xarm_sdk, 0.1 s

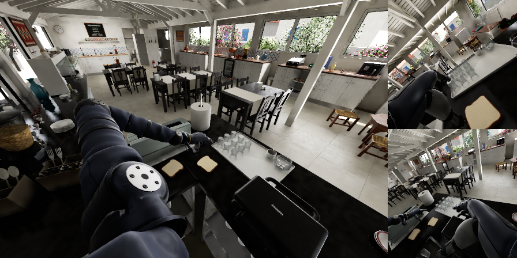R 402 -57 459, -24 79 -56, 95 30 1, 96, tips 15 -12 123, 21 106 124, 4 106 125, -13 107 122, -28 104 102. L 458 491 168, 38 0 -93, -93 0 -38, 71, tips 15 12 123, 15 -105 124, 6 -44 75, -10 -40 66, -21 -39 60. Camera 99 73 689, 46 67 -58, 83 -56 0
right.set_servo_cartesian([401.6, -57.2, 458.8, 179.3, -55.8, 108.0])
right.set_gripper_position(850)
right.move_thumb(14.9, -12.0, 123.1)
right.move_index(21.1, 105.6, 124.2)
right.move_middle(3.9, 106.3, 125.3)
right.move_ring(-12.5, 106.7, 121.6)
right.move_little(-28.1, 104.3, 102.2)
left.set_servo_cartesian([457.6, 490.8, 168.5, -158.0, 0.0, -90.3])
left.set_gripper_position(628)
left.move_thumb(15.2, 11.6, 123.2)
left.move_index(15.4, -105.0, 123.9)
left.move_middle(6.0, -43.7, 74.6)
left.move_ring(-10.1, -40.2, 66.4)
left.move_little(-21.3, -39.2, 60.0)

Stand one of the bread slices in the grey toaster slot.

right.set_servo_cartesian([401.7, -57.4, 458.8, 179.3, -55.9, 108.0])
left.set_servo_cartesian([454.1, 487.3, 152.3, -157.9, 0.0, -90.3])
left.set_gripper_position(480)
left.move_thumb(15.2, -1.4, 124.2)
left.move_index(15.4, -93.0, 124.9)
left.move_middle(5.8, -42.8, 75.1)
left.move_ring(-10.2, -40.2, 66.7)
left.move_little(-21.1, -39.2, 60.0)
